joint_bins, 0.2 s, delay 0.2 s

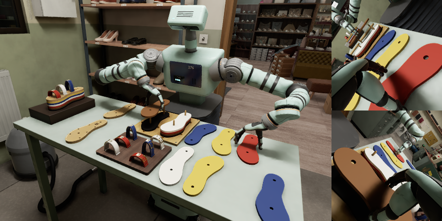R joints 66 53 -42 133 108 -85 20, 366 -47 94, 4 1 -100, -1 100 1, 66, tips 13 0 104, 18 77 105, 4 81 105. L joints -8 76 19 111 144 -98 -49, 348 400 24, 5 -1 -100, 0 100 -1, 80, tips 13 7 104, 18 -85 105, 3 -86 105. Torso joints 171. Base. Camera 1151 446 473, -81 -44 -40, -49 87 3

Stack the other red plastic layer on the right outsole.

128 128 128 128 128 128 128 161 128 128 128 128 128 128 128 128 128 128 128 128 128 128 128 128 251 128 128 128 128 128 128 128 128 128 128 128 128 128
